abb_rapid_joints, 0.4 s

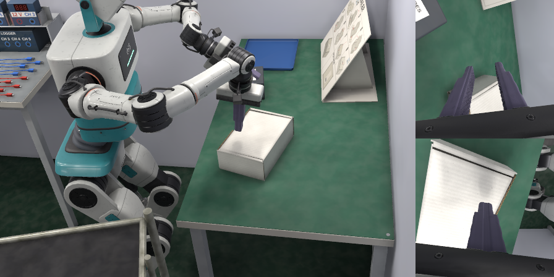R joints 104 37 -99 87 -68 87 -29, 484 -155 136, -11 17 -98, -97 20 14, 0. L joints 68 45 -74 131 -150 77 -23, 525 96 142, 77 -24 -59, 56 -17 81, 36. Torso joints 302. Base. Camera 612 -1453 1118, -14 78 -61, 99 8 -12
T_ROB_R: MoveAbsJ [103.9,37.2,-98.8,87.5,-68.0,86.9,-28.5], vmax, fine, tool0;
T_ROB_R: g_MoveTo 0.0;
T_ROB_L: MoveAbsJ [68.4,45.2,-73.9,131.1,-150.4,77.0,-23.0], vmax, fine, tool0;
T_ROB_L: g_MoveTo 36.3;
Set_torso [301.9];
Set_base [0.0,0.0,0.0];

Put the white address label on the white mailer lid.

T_ROB_R: MoveAbsJ [103.8,37.2,-98.9,87.5,-68.1,86.8,-28.6], vmax, fine, tool0;
T_ROB_R: g_MoveTo 0.2;
T_ROB_L: MoveAbsJ [68.4,45.2,-73.9,131.0,-150.3,77.0,-23.1], vmax, fine, tool0;
Set_base [-87.6,-9.1,12.2];
